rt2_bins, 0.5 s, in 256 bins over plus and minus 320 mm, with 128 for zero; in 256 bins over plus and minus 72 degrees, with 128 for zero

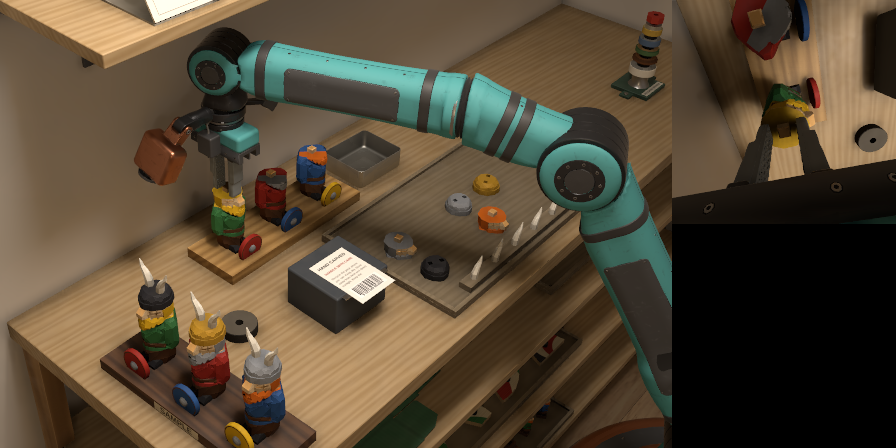R 793 438 141, -1 0 -100, -99 -11 1, 27. Base. Camera -241 1190 1043, 57 -55 -61, -68 -73 3

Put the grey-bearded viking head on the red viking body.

0 121 121 138 128 128 129 193 128 128 128
